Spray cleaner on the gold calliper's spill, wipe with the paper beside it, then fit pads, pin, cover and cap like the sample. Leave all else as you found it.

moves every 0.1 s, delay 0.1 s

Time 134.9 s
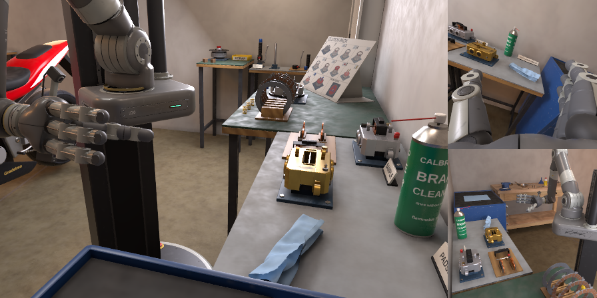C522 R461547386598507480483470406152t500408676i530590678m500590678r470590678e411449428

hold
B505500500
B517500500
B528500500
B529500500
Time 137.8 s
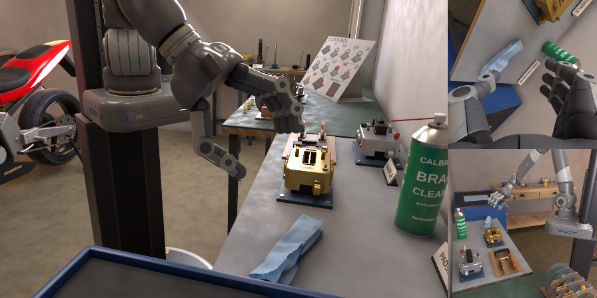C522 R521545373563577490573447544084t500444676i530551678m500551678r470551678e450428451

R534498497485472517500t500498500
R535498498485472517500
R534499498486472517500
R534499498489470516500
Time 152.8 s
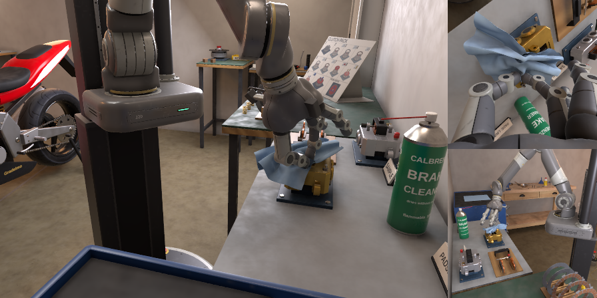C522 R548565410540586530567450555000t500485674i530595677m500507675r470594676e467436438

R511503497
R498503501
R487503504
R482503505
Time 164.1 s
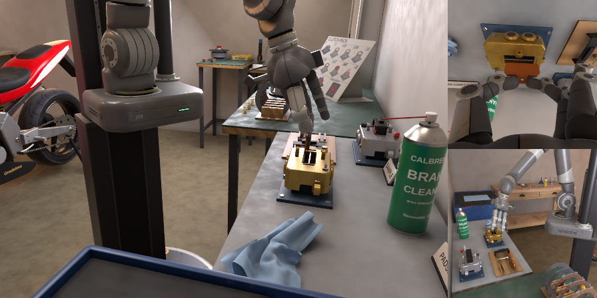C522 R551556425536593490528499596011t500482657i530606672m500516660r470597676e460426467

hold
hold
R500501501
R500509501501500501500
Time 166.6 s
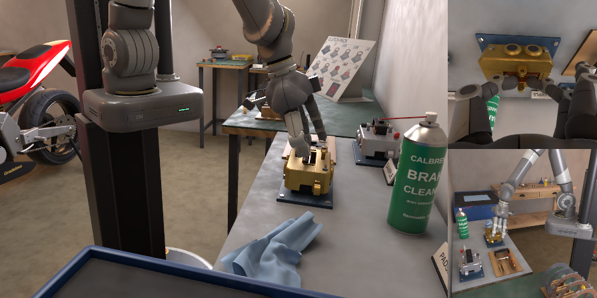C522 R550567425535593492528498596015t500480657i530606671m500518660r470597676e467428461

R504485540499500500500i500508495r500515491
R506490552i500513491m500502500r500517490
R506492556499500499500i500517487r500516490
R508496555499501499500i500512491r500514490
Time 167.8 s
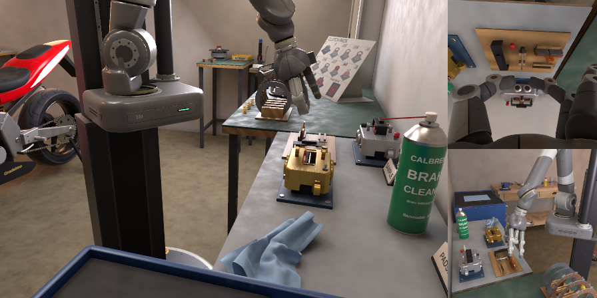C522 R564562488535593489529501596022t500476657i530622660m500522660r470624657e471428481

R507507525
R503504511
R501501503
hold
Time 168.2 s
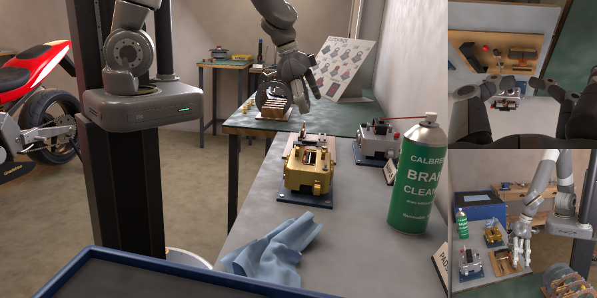C522 R567565501535593489529501596022t500476657i530624657m500522660r470624657e477430486

hold
hold
R499508500500499500500
R499517500
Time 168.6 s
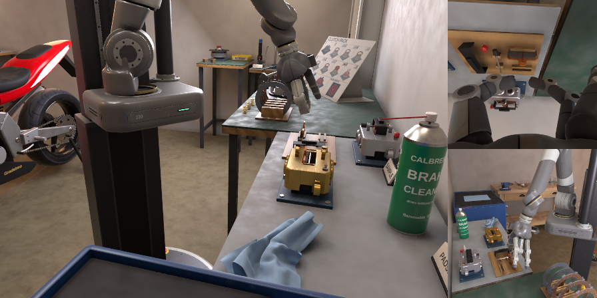C522 R567565500536593489529500596022t500476657i530624657m500522660r470624657e477430486

R499520500
R499518500t500504500m500496500
R498516500t500505500m500495500
R499513500m500495500
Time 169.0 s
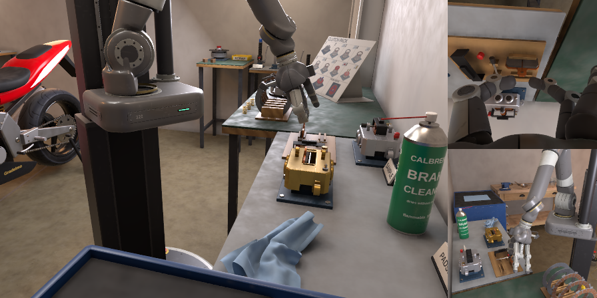C522 R567573501535593489528500596021t500477657i530624657m500521660r470624657e482432488

R500508500t500504500m500495500
Rt500498500m500499499
Rt500503498i500497503m500491495r500497502
Rt500508495i500493506m500483490r500493506
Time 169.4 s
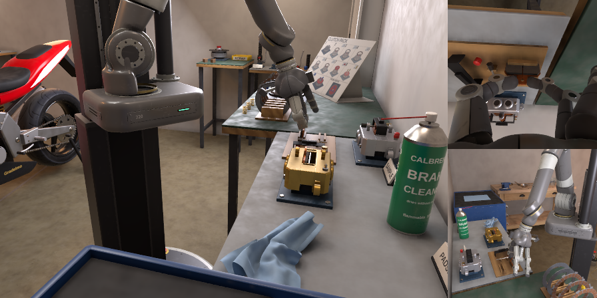C522 R567576501536593489528500596014t500480658i530624657m500518661r470624657e485434490

Rt500513493m500478487r500492506
Ri500492506r500492506
Rt500514493i500492506m500479488r500492506
Ri500492506r500492505
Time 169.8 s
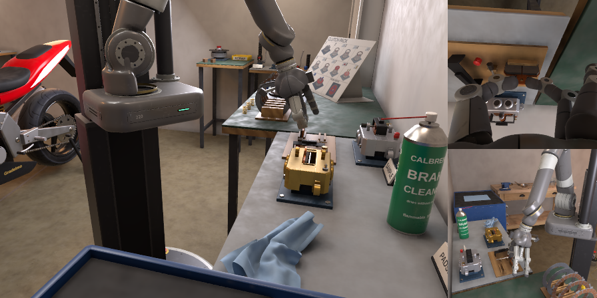C522 R567576501536593489528500596011t500480657i530618663m500515659r470616663e485434490

R500498500i500492505r500492505
R499489499i500492505r500492505
R499478497i500492505r500492505
R498466489i500492505r500492504
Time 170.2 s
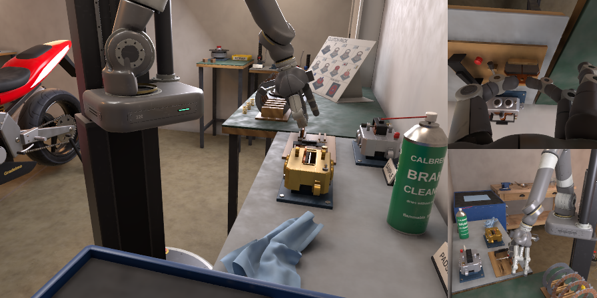C522 R567575500536593489528500596011t500481657i530608670m500515659r470607669e483433488

R497461478i500492504r500492504
R497469461r500492504
R498480446
R498487440i500496502
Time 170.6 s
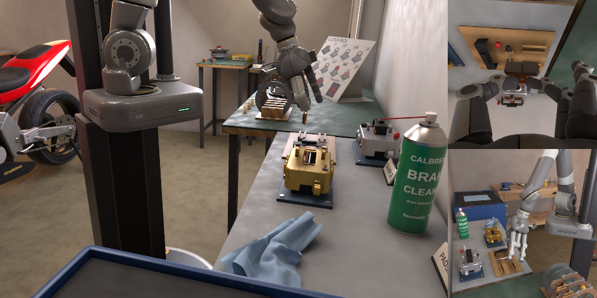C522 R565560490536593489528500596011t500481657i530599675m500515660r470598674e471428481

R497489439
R496490439
R495491439500500501500
R492495439
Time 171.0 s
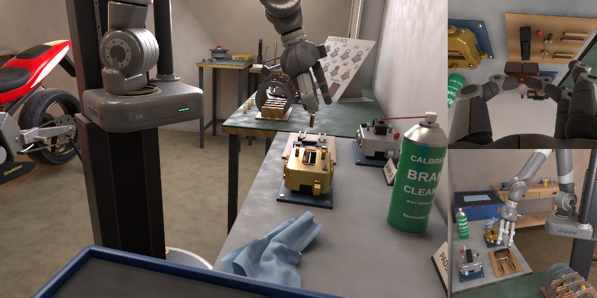C522 R564555464536593490528500596011t500481657i530595676m500515660r470594676e465426475

R489499440
R487502441
R486504445
R487504457
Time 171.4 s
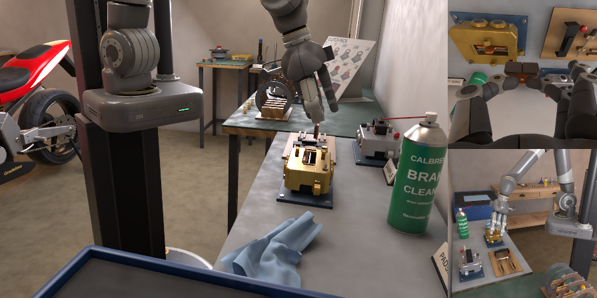C522 R560554437535593490528499596011t500481657i530595677m500515660r470594676e464426469

R491503470
R495501485
hold
hold
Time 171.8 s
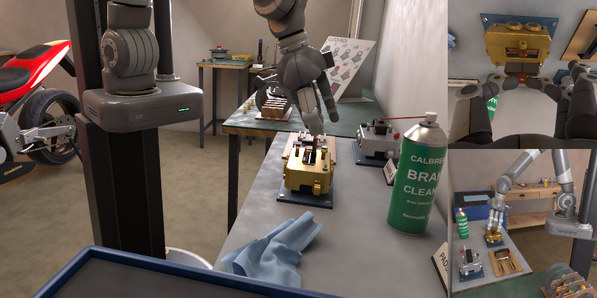C522 R555556423535593490528499596011t500481657i530595677m500515660r470594676e464427464

hold
R500508500500499500500
R500516500501499500500
R501518500
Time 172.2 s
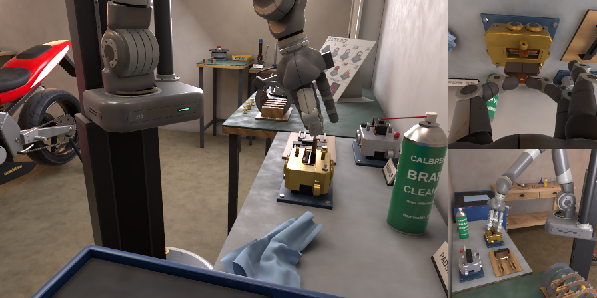C522 R555557423535593490527500596011t500481657i530595677m500515660r470594676e465427464

R500513500
R499506501
hold
R500500500
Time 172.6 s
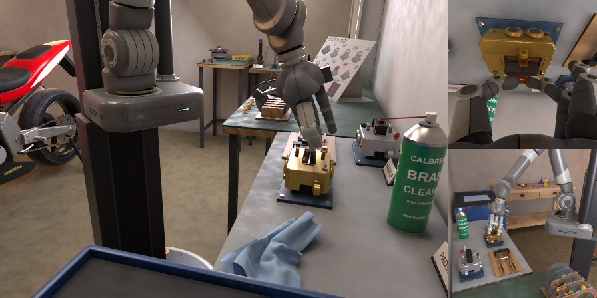C522 R555563423535593491527499596011t500481657i530595677m500515660r470594676e468429461

hold
R500501500501499500500
R500506500
R500511499
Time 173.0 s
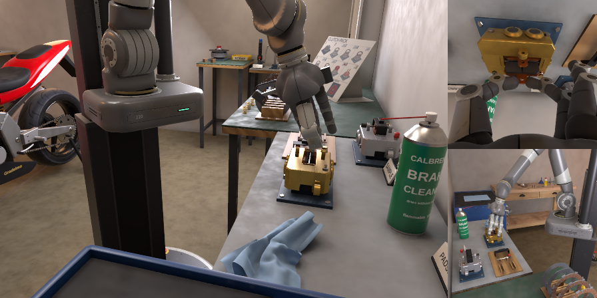C522 R555563423535593492526498596011t500481657i530595677m500515660r470594676e468429460

R500513500
R500512500
R500507500
hold
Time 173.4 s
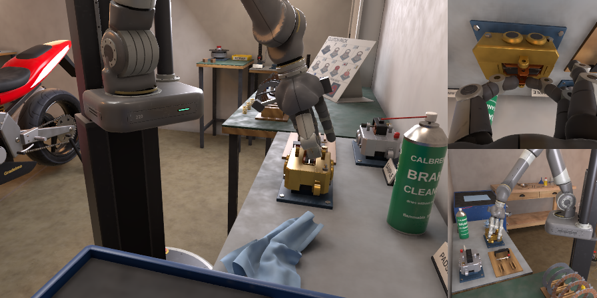C522 R555569423535593492526498596011t500481657i530595677m500516660r470594676e471430457

hold
R500501500
Rt500510494m500483491
R500500500t500503498m500494497
R500499500t500499500m500501500
Rt500498500m500502500
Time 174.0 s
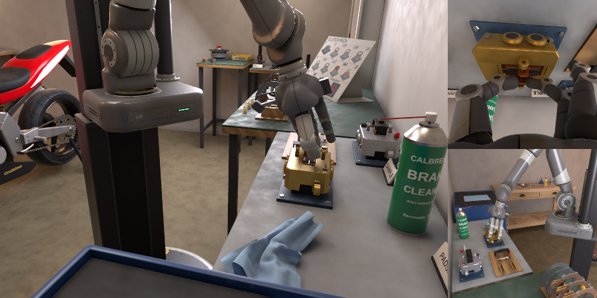C522 R555569423535593492526498596011t500481657i530595677m500516660r470594676e471430457

R500498500t500496500m500503500
R500490501t500496500m500503500
R501482504500500501500t500500499m500499500
R504483517501499507500t500502500i500514493m500499500r500514493
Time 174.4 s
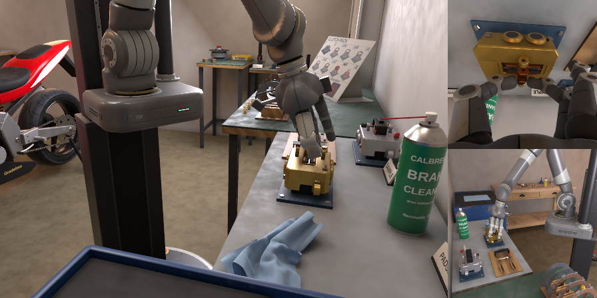C522 R556567423535593492526498596017t500478657i530595677m500519660r470594676e470430458

R507488530503497514500i500518490r500517491
R510494541503496519500t500502501i500517490r500517490
R510499548503496521500i500513491r500516489
R510503551503497518500i500513490r500514489
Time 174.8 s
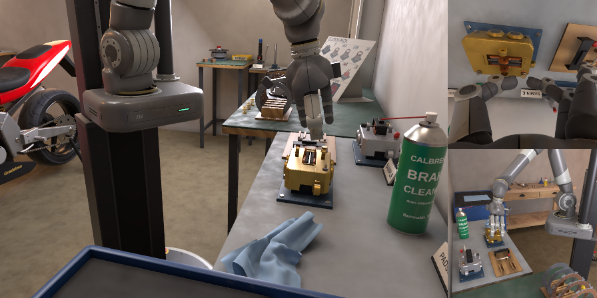C522 R558561435519598496523499597015t500479657i530610669m500518660r470609669e473430463

R509507552502498511500i500511491r500511491
R508510550501499505500
R507511547r500503497
R506509537i500502498r500502499
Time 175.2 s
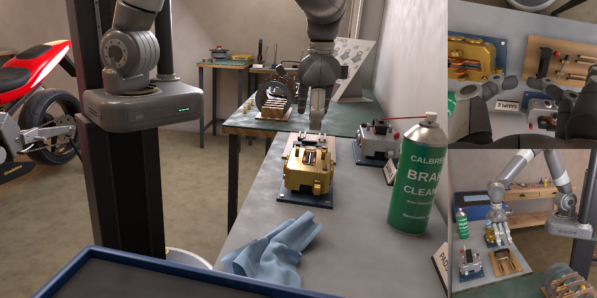C522 R561564458500600499520501598014t500480658i530623659m500518660r470623658e484433466

R503507525
R501504513
hold
hold
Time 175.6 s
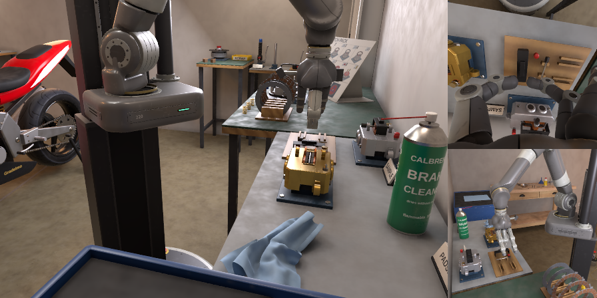C522 R563567470500600499520501598014t500480658i530624657m500518660r470625656e487434470

hold
R500507499
R499516499
R499519499
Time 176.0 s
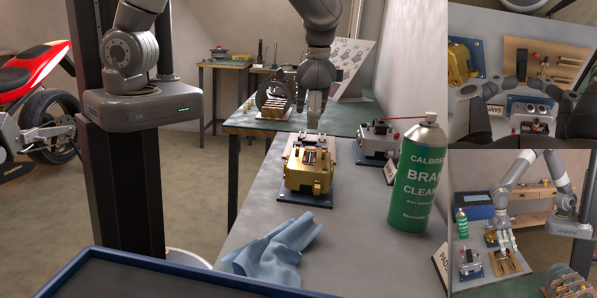C522 R563568470500600500519500598014t500480658i530625657m500518660r470625657e488435469

R499518500
R499515500
R499513500
R500507500
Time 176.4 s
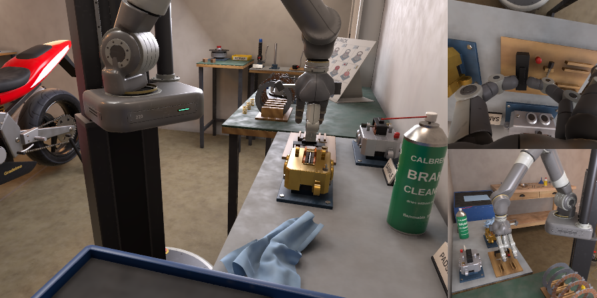C522 R563576469500600500520500598014t500480658i530625657m500518660r470625657e492437468

hold
hold
Rt500504500m500496500
Rt500505500m500495500
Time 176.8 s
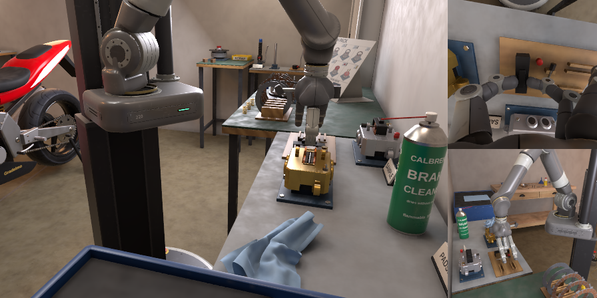C522 R563578469500600500520500598014t500480658i530625657m500518660r470625657e493438468

hold
Rt500504500m500495500
Rt500504500m500495500
Rt500499500m500499500
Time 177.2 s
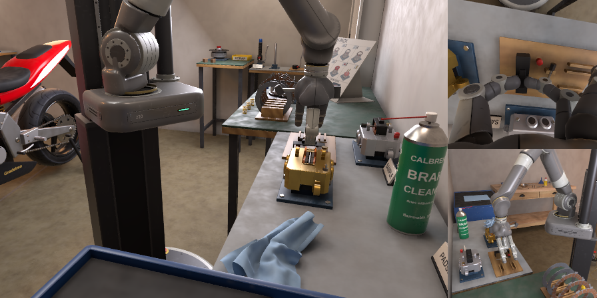C522 R563578469500600500520500598005t500485658i530625657m500513660r470625657e493438468

Rt500502498i500497503m500495497r500498501
Rt500505495i500493506m500490493r500494505
Rt500508495i500493506m500487492r500492507
Ri500492506r500492506
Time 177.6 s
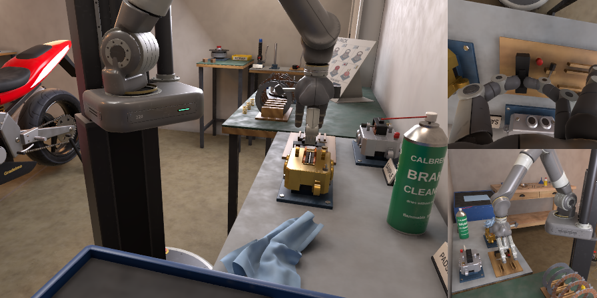C522 R563578469500600500520500598004t500484658i530621660m500512660r470621660e493438468

Rt500509495i500492506m500486492r500492506
Ri500492506r500492506
Ri500492505r500492505
R499500499i500492505r500492505
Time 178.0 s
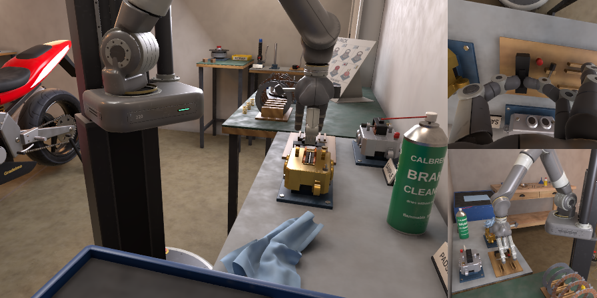C522 R563578469500600500520500598004t500484658i530612667m500512660r470612667e493438468

R498497495i500492505r500492505
R497495491i500492505r500492505
R498498492i500492505r500492504
R499503496i500494503r500496502
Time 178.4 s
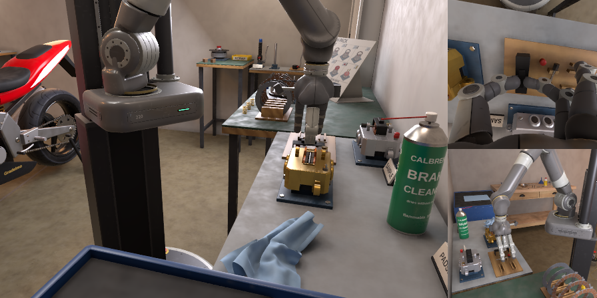C522 R562577467500600500519500598004t500484658i530602673m500512660r470602673e492437467

R500504498r500498501
Rr500497501
Ri500498501r500497501
hold
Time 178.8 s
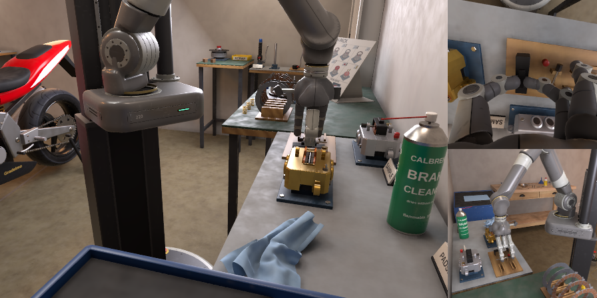C522 R562578466500600500520500598004t500484658i530597675m500512660r470598675e493438467

Rt500507496i500498501m500489494r500499500
Rt500502499i500500499m500496499r500501500
R500499500t500499500i500501499m500501500
Rt500498500i500502499m500502500
R500498501t500496500m500504500
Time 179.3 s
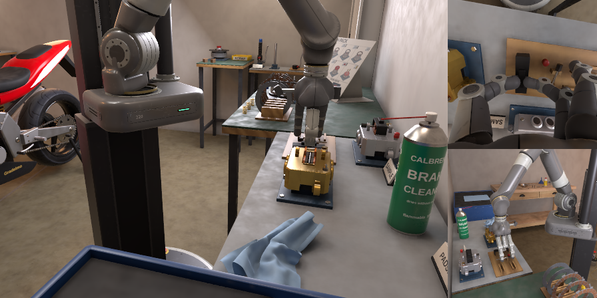C522 R562578466500600500520500598005t500484658i530596675m500512660r470597675e493438467

R499490503t500496500i500508496m500506500r500508496
R499482509499501501500i500516491r500516491
R497486527496504501500i500519488r500516490e494494522
R495496543493506502500i500516489r500513491
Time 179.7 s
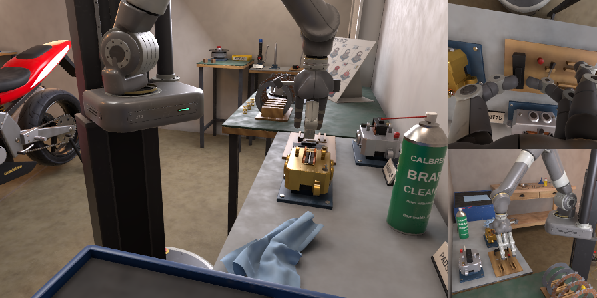C522 R562573469500600498521502598014t500480658i530607670m500517660r470608670e490436468

R496500542493505502500i500513490r500510492
R497500529494504501500r500511491
R498500514i500506495
R499500505
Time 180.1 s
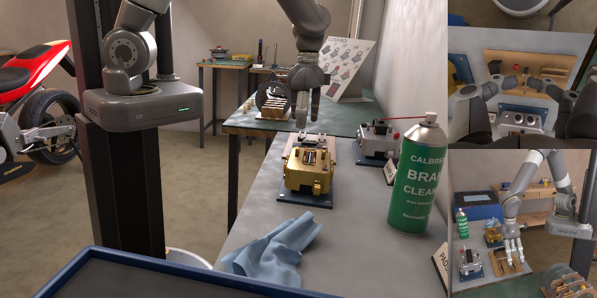C522 R560572485497599489528511595015t500480658i530623659m500518660r470621660e491436479

Rr500503498
hold
R500501500
R500508501500500501500
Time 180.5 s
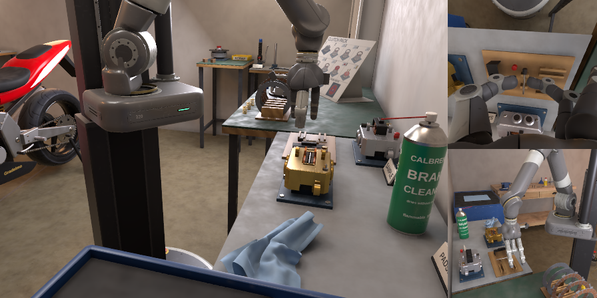C522 R560572485497599489528511595015t500480658i530624657m500518660r470625657e491436480

R500515500
R500519500
R499519500
R499516500
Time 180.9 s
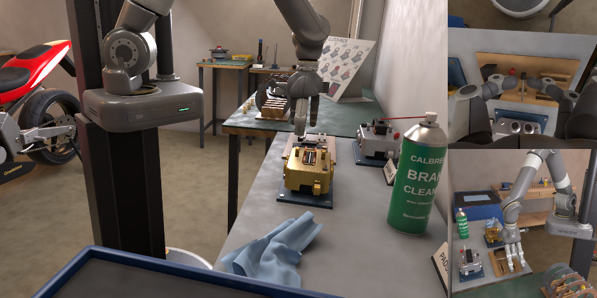C522 R560579485496599489528512595015t500480658i530624657m500518660r470625657e495438480

R499512500
R500506500
hold
R500501500t500504500m500497500
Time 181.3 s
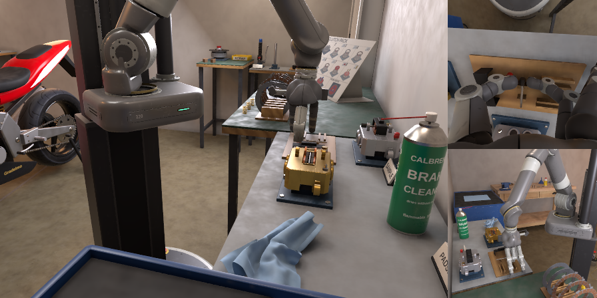C522 R560583485496599489528511595015t500480658i530624657m500518659r470625657e498440480

Rt500505500m500496500
Rm500496501
Rt500504500m500496501
Rt500504500m500496500
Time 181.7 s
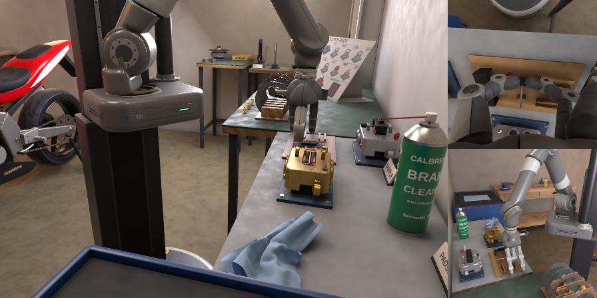C522 R560583485497599489528511595007t500484658i530624657m500515660r470625657e498440480

Rm500495500
Rt500501500m500495500
Rt500501499i500499500m500496498r500499501
Rt500502498i500495504m500494496r500497503
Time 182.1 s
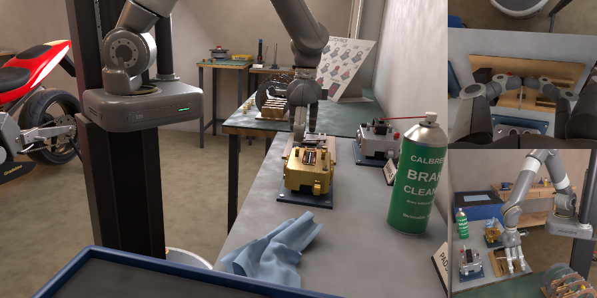C522 R560583486497599490528511595003t500486658i530624657m500512661r470625657e498440480

Rt500505497i500493506m500493495r500495504
Ri500495504m500492496r500495505
Ri500494505r500495504
Rt500506497i500492506m500491495r500493505
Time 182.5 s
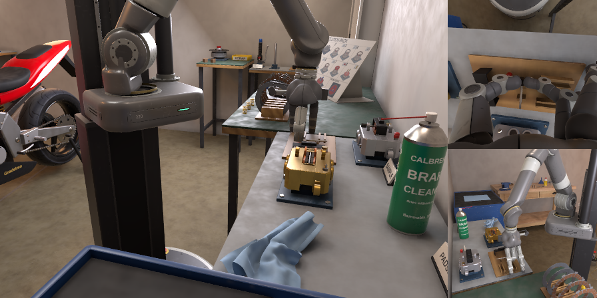C522 R560583485497599489528511595003t500486658i530618662m500512660r470620661e498440480

R499499499500500500500m500490495r500493505
R499490499502500500500t500507496i500492506m500489494r500493505
R497480495504500499500r500492505
R489474485506500498500i500494504m500488494r500493505
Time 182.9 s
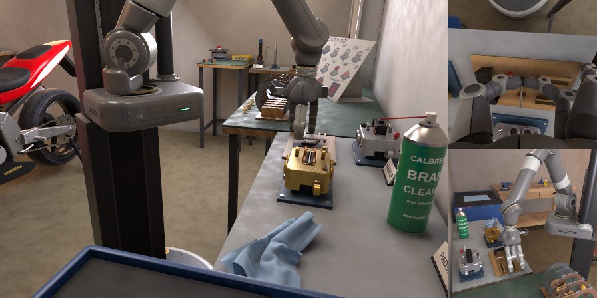C522 R560580485497600492528509596002t500486658i530612667m500512660r470613666e497439479

R480474475508500498500t500508496m500487493r500494504
R472481463t500508495i500497502r500495503
R468489455502500500500t500509495i500497502m500486492r500496502
R466493453t500509494i500496502m500485491r500496502
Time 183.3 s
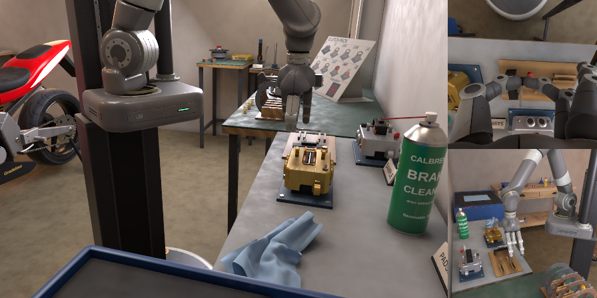C522 R550571473500600500528500596002t500486658i530607670m500512660r470606671e482432472

R465494452t500510494r500496502
R464496452i500497501m500484490r500496502
R464497453i500496502m500483489r500496502
R464498455t500511493i500495503m500482489r500496502
